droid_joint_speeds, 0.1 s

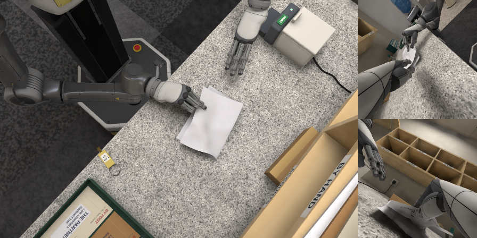R joints -4 16 -45 94 -107 -33 117, 510 -3 62, 83 21 -52, 51 12 85, 0, tips 17 42 135, 19 55 135, 7 48 68, -11 47 60. L joints 60 76 -109 111 -35 0 76, 487 251 52, 27 2 -96, -20 98 -4, 39, tips 31 -105 101, 29 -155 105, 5 -166 110, -19 -156 105. Torso joints 850. Camera 623 -233 953, -15 17 -97, 75 66 -1

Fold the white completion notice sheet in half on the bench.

[-0.02, -0.11, 0.08, 0.01, 0.20, 0.17, -0.22, 1.00, 0.000, 0.000, 0.000, 0.000, 0.000, 0.000, 0.000, 0.000, 0.000, 0.000, 0.000, 0.000, 0.00, 0.00, 0.00, 0.00, 0.00, 0.00, 0.00, 0.62, 0.000, 0.000, 0.000, 0.000, 0.000, 0.000, 0.000, 0.000, 0.000, 0.000, 0.000, 0.000, 0.000]
